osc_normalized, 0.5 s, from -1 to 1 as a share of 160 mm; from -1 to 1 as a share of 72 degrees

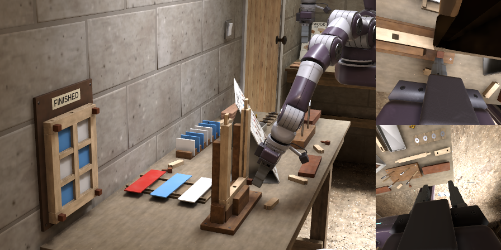R 325 -269 374, 0 0 -100, -1 -100 0, 48. L 257 696 68, 39 0 -92, 1 -100 0, 0. Base. Camera -165 2297 710, 36 -89 -27, -93 -38 1

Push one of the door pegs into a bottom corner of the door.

[0.300, 0.358, -0.397, 0.115, 0.012, -0.191, 0.22, -0.177, 0.003, 0.151, 0.000, 0.002, 0.000, 1.00, 0.006, 0.000, -0.003]
